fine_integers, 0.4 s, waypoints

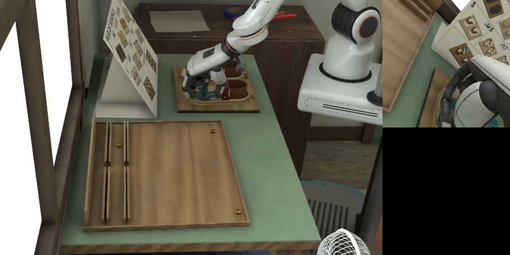R 471 246 32, -1 -21 -98, 99 14 -4, 0, tips 24 52 155, 27 79 157, 9 64 91, -15 61 81, -31 59 73. Base. Camera 86 1765 923, 23 -81 -54, -96 -29 4
47083,24642,3240,19596,22763,-2482,0,2434,5234,15497,2713,7947,15722,949,6355,9057,-1459,6083,8087,-3116,5923,7308,0,0,0

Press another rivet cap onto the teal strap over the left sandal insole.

47100,24683,3614,19621,22769,-2358,220,2310,4915,15390,2573,8041,15614,946,6355,9023,-1470,6094,7939,-3125,5926,7187,-21,-16,0
